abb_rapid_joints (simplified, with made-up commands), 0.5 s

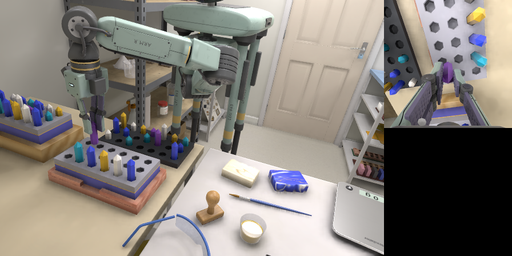R joints -40 117 79 84 63 103 49, 739 -64 1036, -2 0 -100, 99 -14 -2, 16. Torso joints 601. Base. Camera 1185 398 1370, -82 -34 -47, -42 90 9
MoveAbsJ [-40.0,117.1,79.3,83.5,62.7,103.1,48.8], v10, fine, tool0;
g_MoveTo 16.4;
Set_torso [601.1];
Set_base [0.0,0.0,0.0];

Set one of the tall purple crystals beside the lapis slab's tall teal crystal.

MoveAbsJ [-28.2,116.3,86.4,67.4,66.4,103.1,43.5], v150, fine, tool0;
g_MoveTo 11.7;
Set_base [-0.1,0.0,0.0];
